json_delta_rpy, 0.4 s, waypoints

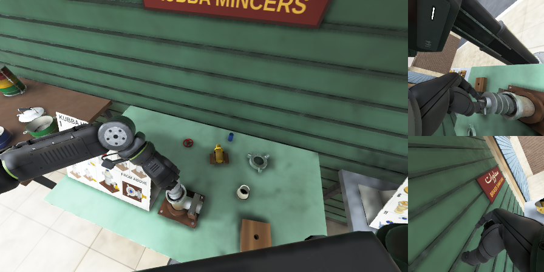R 307 -672 618, 94 -26 -23, -27 -96 0, 37, tips 13 5 105, 13 73 105, 5 37 63, -8 34 55, -18 33 50. L 324 55 238, 17 -27 -95, 85 53 0, 0, tips 14 -32 105, 14 -48 106, 5 -38 53, -8 -36 47, -18 -35 42. Base. Head -8 52. Camera 127 -12 688, 61 -9 -79, -14 -99 0

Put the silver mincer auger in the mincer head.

{"right": {"position": {"x": -0.2, "y": 0.0, "z": 0.1}, "index": {"index_x": 0.0, "index_y": 0.2, "index_z": 0.0}, "middle": {"middle_x": -0.7, "middle_y": 0.0, "middle_z": -0.4}, "ring": {"ring_x": 0.0, "ring_y": 0.1, "ring_z": -0.1}, "little": {"little_x": 0.1, "little_y": 0.0, "little_z": 0.1}}, "left": {"position": {"x": 1.5, "y": -0.6, "z": -8.5}, "grip": 0.01, "thumb": {"thumb_x": 1.1, "thumb_y": -9.1, "thumb_z": -3.1}, "index": {"index_x": 0.2, "index_y": 8.4, "index_z": -3.1}, "middle": {"middle_x": 0.0, "middle_y": -0.1, "middle_z": 0.0}, "ring": {"ring_x": -0.2, "ring_y": 0.6, "ring_z": -0.4}, "little": {"little_x": 0.6, "little_y": 0.8, "little_z": 0.7}}, "base": {"forward": 0.0, "left": 0.2, "turn_left": 0.0}}
